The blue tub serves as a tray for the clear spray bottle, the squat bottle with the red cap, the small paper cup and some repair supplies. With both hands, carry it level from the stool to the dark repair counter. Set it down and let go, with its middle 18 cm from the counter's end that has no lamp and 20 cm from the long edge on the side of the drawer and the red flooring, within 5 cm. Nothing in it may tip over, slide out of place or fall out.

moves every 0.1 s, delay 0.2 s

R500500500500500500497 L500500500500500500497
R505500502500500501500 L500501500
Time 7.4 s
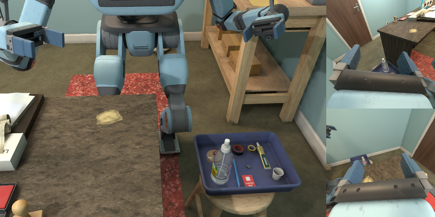C540 R430580404592507463465479409094e358640493 L580601464443507418426539555094e579638589

R512501505500499502496 L501503501501501499494
R521502508500498504500 L502507501501503497500
R529503511501498506497 L503510502501503496497
R538505515501498507500 L504515503502504496500
R544508519501497507497e514503490 L505519503502504495496
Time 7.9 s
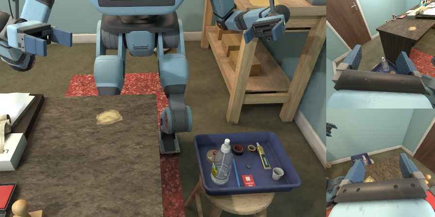C540 R439581407593513465468478408085e359640491 L581604465441510420429541558085e580637590

R547511521501497508500e519505491 L506524503502504494500
R547513522501497508497 L507526503502505494497
R546515522501497507500 L507527504502505495500
R545517522501497507497 L508529504502504495497
R544519522501497507500 L508531504502504495500
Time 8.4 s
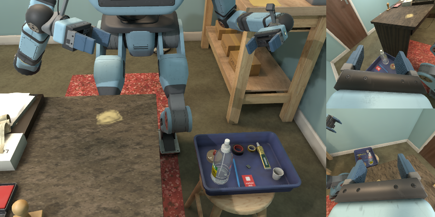C540 R465588419592526470476475406079e369642486 L584617467435519426439545565078e582635592

R543521522501497506497e528509500 L508532504502504495497
R543522522501497506500 L508532504502504495500
R542524522501498506497 L508533504502504495497
R541526521501498506500 L509534504502504495500
R540528521501497506497 L509535504502504495497
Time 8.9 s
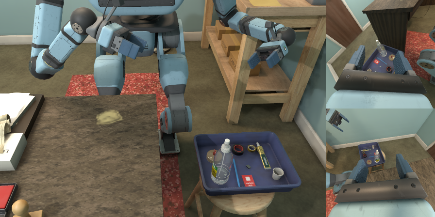C540 R489600432589538475484474405070e384646486 L589635469432528432449548571069e583634592

R539530521501498506500 L509535504502504495500
R537531521500498506496e525508512 L509535504502504495497
R536533520500498505500 L508535504502504495500
R536534519501498505497 L508535504502504495497
R534536518501498505500e512500501 L509535504502504495500
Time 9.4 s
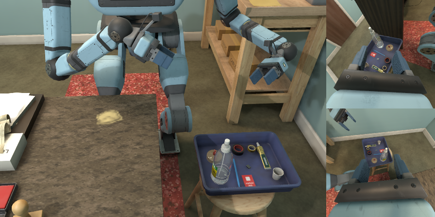C540 R511617444585548479491473404063e397650492 L593655471430537439459549577063e585634591

R532538517501498505497e507498495 L508535504502504495497
R530540516501498505500e504496491 L508534504502504495500
R529542516501498504497e506497491 L507533504502504495496
R526544514500498504500e508499496 L507532504502504495500
R524545513500498505497e508497492 L507531504502504495497
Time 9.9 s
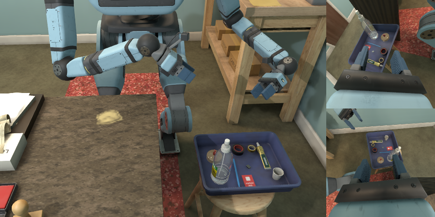C540 R529639454581556483497474403054e403650490 L598674474429545446470550581053e588635587

R522546511501498504500e510497494 L507529503502504495500
R520548509501499504497e509496493 L505528503502504495497
R517549509501499504500e509496491 L505526503502503495500
R515550507500498504497e511498498 L505524502502503495497
R512552505500498504500e512500501 L504523502502504495500
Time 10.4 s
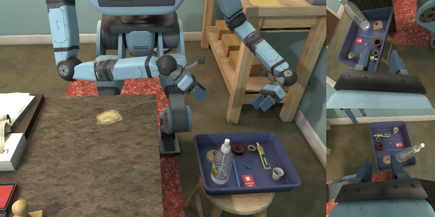C540 R541665460577563485502475403048e408648487 L601690476430553453481549585047e590636583

R510552503501499503497e512498498 L503521503502504496497
R507548501501499503500 L502517502502503496500
R503542500501499503496 L502513501501503496497
R502533500e508498498 L501509501501503497500
R501526499500500501497e506497495 L501506501501502498497
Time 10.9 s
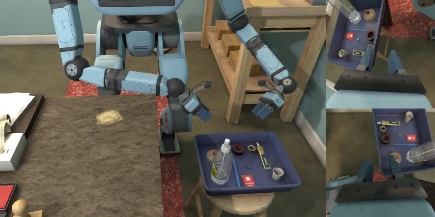C540 R546692462573567488506476403038e415647487 L603701477431560460491548587038e593637579

R500518498e504498496 L500504501
R499512500500500501500e503499499 L500503501500500499500
R500506500e502500500
R500502500e501500500
hold
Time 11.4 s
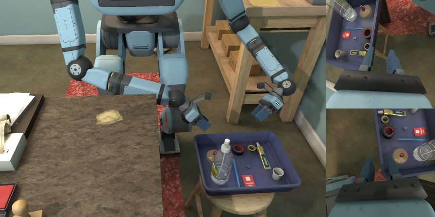C540 R547702462572568488507476403035e418647486 L603703477432562461493547588035e593637578

hold
R500501500 L500501498
R504504499 L500502492
R508509499 L501504485
R508515497 L502509478
R508520496 L503514475
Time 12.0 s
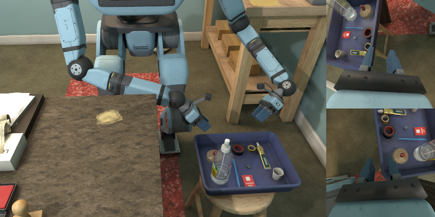C540 R547702462572569488507476403035e419646486 L603704476432562461493547588035e593638577

R505519496 L502516478
R502516496 L501516485
R500513496 L500514490
R500511497 L501513493
R500508498 L501511494
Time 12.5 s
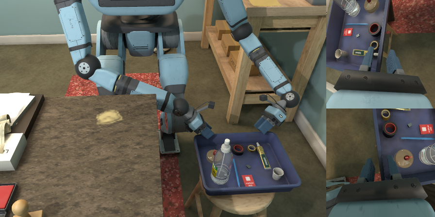C540 R551713459572569488507476403035e427645486 L604712464432562462493547588035e594642562

R500506498 L500508496
hold
R500501500 L500501500
hold
R500500500500500500466 L500500500500501500465
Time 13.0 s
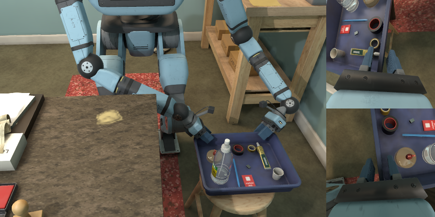C540 R551716459572569488507476403035e428644485 L604716462432562461493547588035e593643559

hold
hold
hold
hold
hold
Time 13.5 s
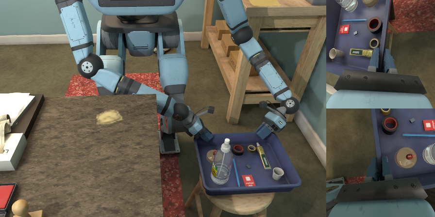C540 R551716459572569488507476403012e428644485 L604716462431562462494547588013e594643558

hold
hold
R499497500 L500496500
R499493501 L500492500
R500486502 L500485501
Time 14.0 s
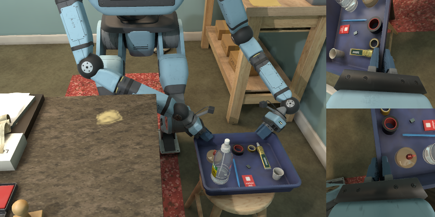C540 R551716459572569488507476403012e428644485 L604716462431562463494546588013e594643558

R500480504 L500480503
R500476505 L500476504
R500475505 L500475505
R500480504 L500479504
R500486502 L500486502
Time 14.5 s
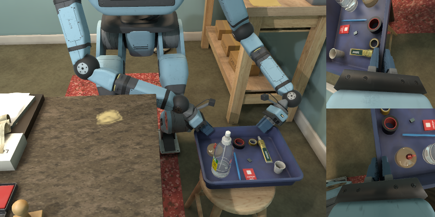C540 R550705460571569488507476403012e423646486 L604705464431563463494546589013e596640565

R500493500 L500493500
R500497500
hold
hold
R500493500 L500493500
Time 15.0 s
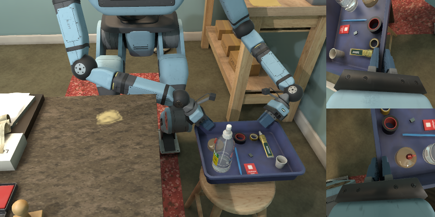C540 R550701461571569488507476403012e422646486 L604701464432563463494546589013e596639567

R500485500 L500485500
R500476500 L500475500
R500468500 L500468499
R500458500 L500459499499500500500
R500451500 L500451500
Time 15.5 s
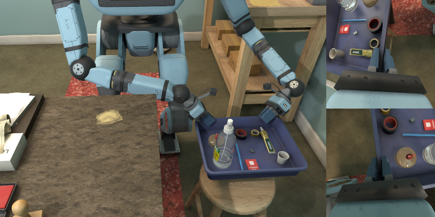C540 R550691461571569488507476403012e420646485 L604691464432563463494546589013e599637571

R500447500e495493486 L500448500
R499448500 L500448500
R500448500 L500449499
R499448500 L500449499e508492505
R496448499 L497449499
